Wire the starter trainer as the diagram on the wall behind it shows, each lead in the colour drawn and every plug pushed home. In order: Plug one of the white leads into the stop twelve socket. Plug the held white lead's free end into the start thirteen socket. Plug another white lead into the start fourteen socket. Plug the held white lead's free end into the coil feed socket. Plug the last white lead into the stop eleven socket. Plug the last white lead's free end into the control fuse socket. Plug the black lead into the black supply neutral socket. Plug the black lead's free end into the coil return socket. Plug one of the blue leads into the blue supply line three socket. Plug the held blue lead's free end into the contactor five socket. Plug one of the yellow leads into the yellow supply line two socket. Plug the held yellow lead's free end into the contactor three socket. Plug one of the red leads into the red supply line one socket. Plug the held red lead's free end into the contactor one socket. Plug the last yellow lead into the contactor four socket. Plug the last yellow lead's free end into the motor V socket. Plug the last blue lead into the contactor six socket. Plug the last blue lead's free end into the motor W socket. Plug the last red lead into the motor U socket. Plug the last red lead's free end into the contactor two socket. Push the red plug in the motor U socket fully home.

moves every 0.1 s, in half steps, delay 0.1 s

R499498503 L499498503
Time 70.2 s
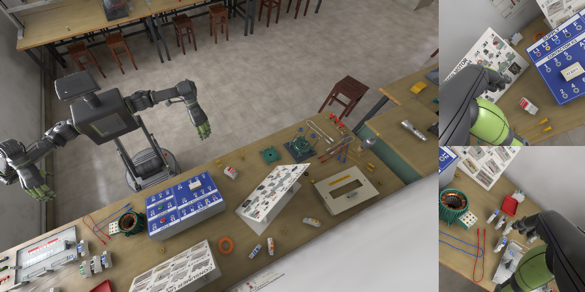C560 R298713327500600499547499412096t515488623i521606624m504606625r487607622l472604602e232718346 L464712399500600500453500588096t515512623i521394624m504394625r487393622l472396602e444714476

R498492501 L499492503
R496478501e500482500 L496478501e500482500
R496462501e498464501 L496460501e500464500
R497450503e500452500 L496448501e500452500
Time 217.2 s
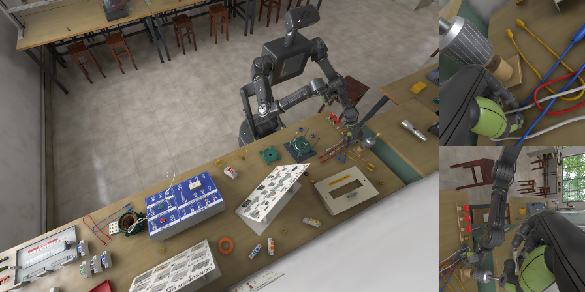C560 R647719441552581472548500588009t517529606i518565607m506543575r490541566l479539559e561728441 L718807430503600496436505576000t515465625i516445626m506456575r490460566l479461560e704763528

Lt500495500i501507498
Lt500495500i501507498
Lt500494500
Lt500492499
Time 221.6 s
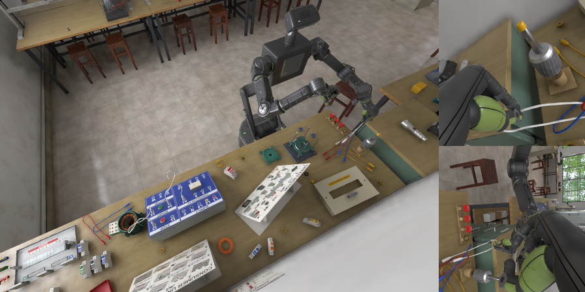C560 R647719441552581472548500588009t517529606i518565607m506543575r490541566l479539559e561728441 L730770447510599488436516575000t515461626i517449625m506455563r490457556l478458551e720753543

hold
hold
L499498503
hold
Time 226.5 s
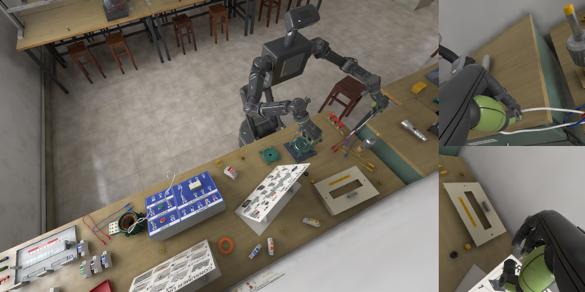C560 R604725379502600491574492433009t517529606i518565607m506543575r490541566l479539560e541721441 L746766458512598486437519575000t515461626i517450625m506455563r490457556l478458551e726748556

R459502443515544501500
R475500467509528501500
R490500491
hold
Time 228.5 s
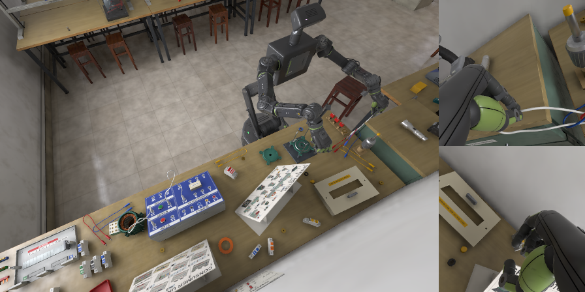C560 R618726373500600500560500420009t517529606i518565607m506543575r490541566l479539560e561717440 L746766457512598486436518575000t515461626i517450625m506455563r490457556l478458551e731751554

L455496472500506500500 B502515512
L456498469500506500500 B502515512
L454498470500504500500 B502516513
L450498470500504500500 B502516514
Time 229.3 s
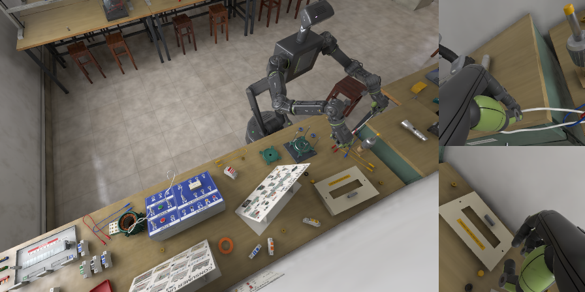C560 R645726379500600500566500425009t517529606i518565607m506543575r490541566l479539560e583717442 L746766458512598486436518575000t515460626i517450625m506455563r490457556l478458551e738753554

L449498466500506500500 B503517514
L448496464500506500500 B502517514
L449496466500506500500 B502517514
L449498468500506500500 B502517514
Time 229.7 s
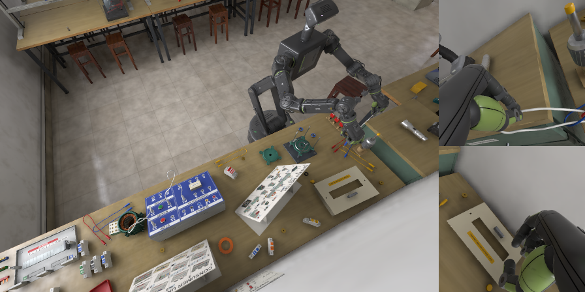C560 R659726384500600500569500428009t517529606i518565607m506543575r490541566l479539560e594717444 L746766458512598486437518575000t515460626i517450625m506455563r490457556l478458551e740753553

R500496504 L449498468498506501500 B502517514
L452498469 B502516514
L454496468499504498500 B503516513
L454496468499506498500 B503515513
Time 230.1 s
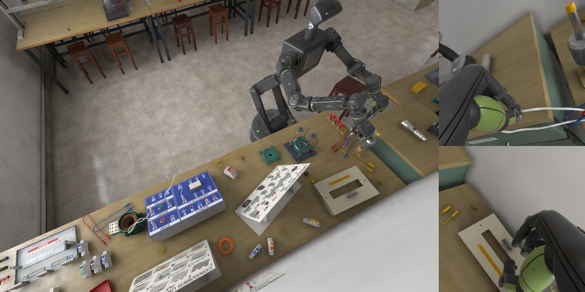C560 R673726389500600500572500431009t517529606i518565607m506543575r490541566l479539560e606717446 L747766458512598486436518575000t515460626i517450625m506455563r490457556l478458551e742753553

L456498469500506500500 B502515512
L458498473498504501500e482492470 B501514512
L459496477498504501500 B502513511
L462496478500504500500 B502513511
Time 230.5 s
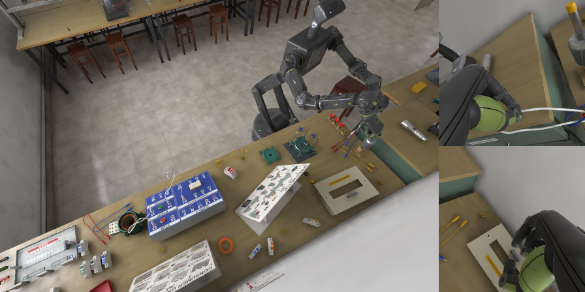C560 R685726393500600500574500433009t517529606i518565607m506543575r490541566l479539560e615717448 L747766458512598486436519575000t515460626i517450625m506455563r490457556l478458551e744752553

L466498477500504500500 B502512510
L471498479500504500500 B501511509
L471498481 B501510508
L473496485498502501500 B501509507
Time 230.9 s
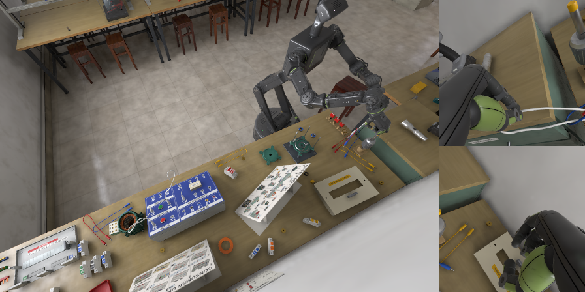C560 R694726397500600500576500435009t517529606i518565607m506543575r490541566l479539560e623717450 L747766458512598486436518575000t515460626i517450625m506455563r490457556l478458551e744751554

L476496488498504501500 B501508507
L481498488 B501507506
L483498489 B501506505
L487498494 B501504504
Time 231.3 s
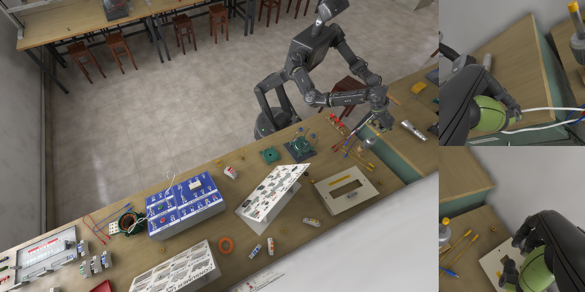C560 R699726400500600500577500437009t517529606i518565607m506543575r490541566l479539560e628717451 L747766459512598486436518575000t515460626i517450625m506455563r490457556l478458551e744751554

L490498497500502500500 B501503503
L493496498
L496496500 B500501501
hold
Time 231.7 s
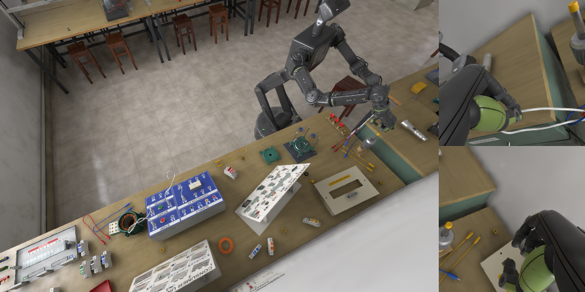C560 R701726400500600500578500437009t517529606i518565607m506543575r490541566l479539560e629717451 L747766459512598486436518575000t515460626i517450625m506455563r490457556l478458551e744751554

hold
hold
hold
hold
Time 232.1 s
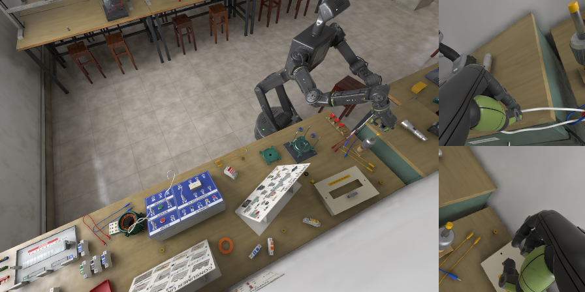C560 R701726400500600500578500437009t517529606i518565607m506543575r490541566l479539560e629717451 L747766459512598486436518575000t515460626i517450625m506455563r490457556l478458551e744751554

R494546500
R489594498
R485620495
R488616496
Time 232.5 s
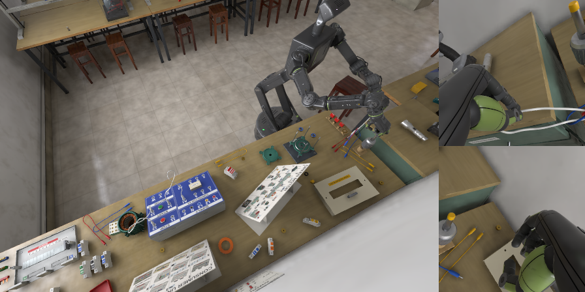C560 R699742399500600500578500437009t517529606i518565607m506543575r490541566l479539560e624727452 L747766459512598486436518575000t515460626i517450625m506455563r490457556l478458551e744751554

R489616500
R489614500
R491614499500502500500
R493614498
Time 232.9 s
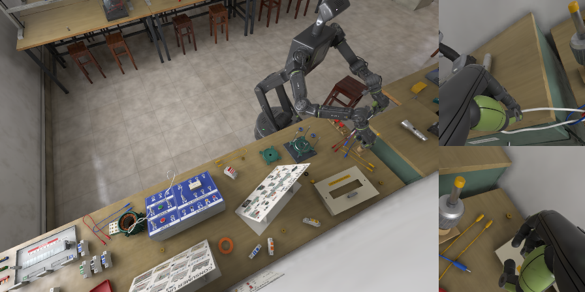C560 R697768399500600500578500437009t517529606i518565607m506543575r490541566l479539560e618739455 L747766459512598486436518575000t515460626i517450625m506455563r490457556l478458551e745751554

R496616500e491542516
R496616501e496538517
R498614501
R498606501
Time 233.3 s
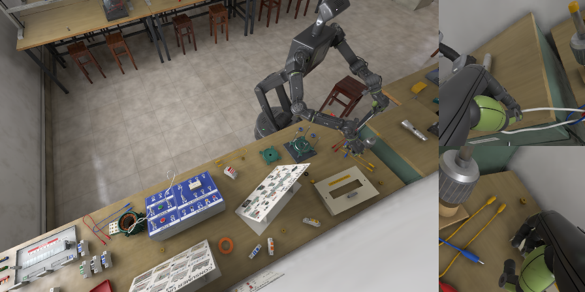C560 R696790398500600500578501437009t517529606i518565607m506543575r490541566l479539560e616746457 L747766459512598486436518575000t515460626i517450625m506455563r490457556l478458551e745751554

R499566503
R499520503
hold
hold
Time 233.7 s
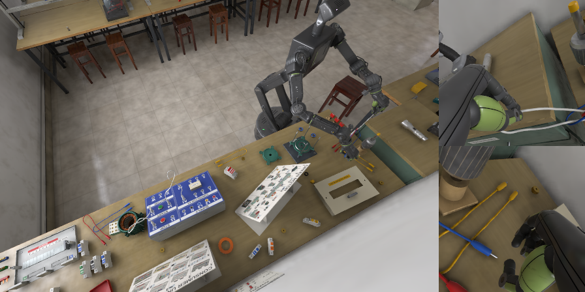C560 R696802398500600500578500437009t517529606i518565607m506543575r490541566l479539560e618751460 L747766459512598486436518575000t515460626i517450625m506455563r490457556l478458551e744751554

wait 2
R501496504 L501498504
L502498506
hold
R501496504
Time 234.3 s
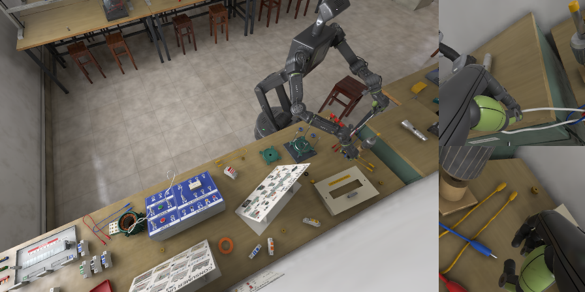C560 R696802398500600500578500437009t517529606i518565607m506543575r490541566l479539560e618751460 L748766459512598486436518575000t515460626i517450625m506455563r490457556l478458551e745751555

hold
hold
R518522519500502500500
R532546533500504500500
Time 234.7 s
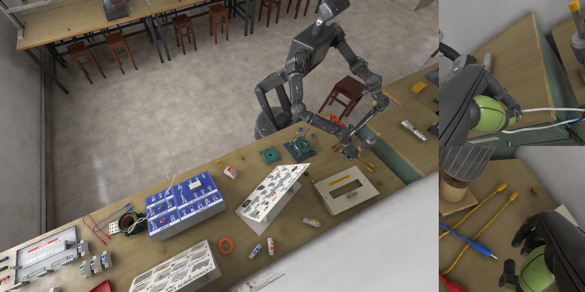C560 R697802398500600500577500437009t517529606i518565607m506543575r490541566l479539560e619752460 L748766459512598486436518575000t515460625i517450625m506455563r490457556l478458551e745751555

R526548529500504500500 Lt501484495
R509532512 Lt502485495i502512495
R500526504
R498522501
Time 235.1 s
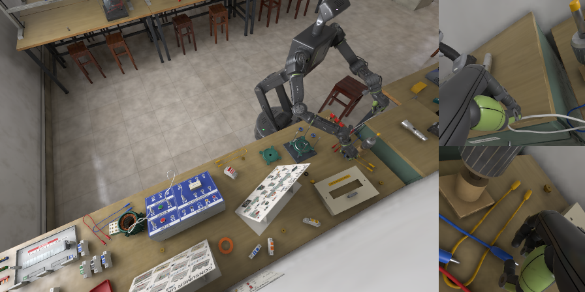C560 R701812403500600500576500435009t517529606i518565607m506543575r490541566l479539560e621756463 L748766459512598486436518575000t513460625i517451625m506455563r490457556l478458551e745751555

R499512503 Lt502497499i500499500m500501504r500501504l501501503
Lt503496499m500501507r500502506l501502505
R500504504t500500501i499500501 Lt503492497i501505498m500501506
L501498502t502493498i501506499
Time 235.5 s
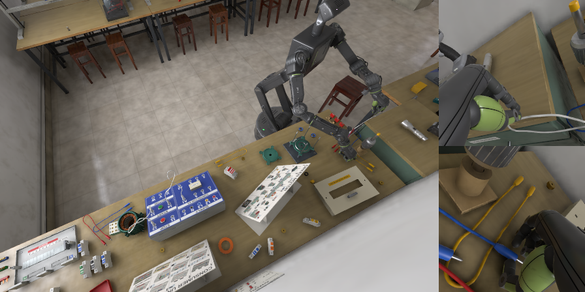C560 R701814402500600500576500435009t517530606i518564607m506543575r490541566l479539560e622756463 L748766459512598486436518575000t513459625i517448626m507456568r490459560l479460555e745751554

Lm499500500
Li501505498m500500499r500500499l500499499
Lt502496498i501502499m500500499r499500500l500499500
Lt502498499i500498500m500500502r500500501l500500501
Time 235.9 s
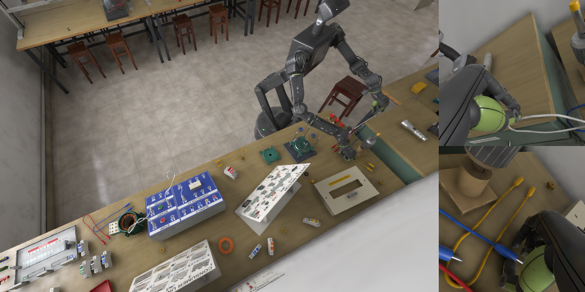C560 R701814402500600500576500435009t517530606i518564607m506543575r490541566l479539560e622756463 L748766459512598486436518575000t513460625i517450625m506456569r490459561l479460555e745751554

Rt500505501i500496501 Lm500500504r500501503l500501503
Lt501497499r500501503
Rt500504500i500495500 Lm500500503r500501503l500501502
Ri501495500 Lt501497499r500500502
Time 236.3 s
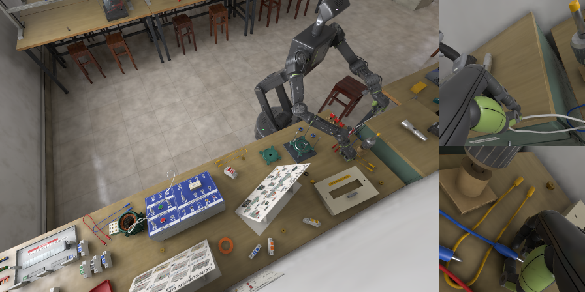C560 R701814402500600500576500435004t517533606i518561608m506543575r490541566l479539560e622756463 L748766459512598486436518575000t514461625i517450625m506456572r490460564l478461558e745751554

Rt501501500i501495500 Ll501500501
hold
R498504505t501499500i499500500 Lt501496499
Rt500501499i500498499m500500498r500500498l500500499
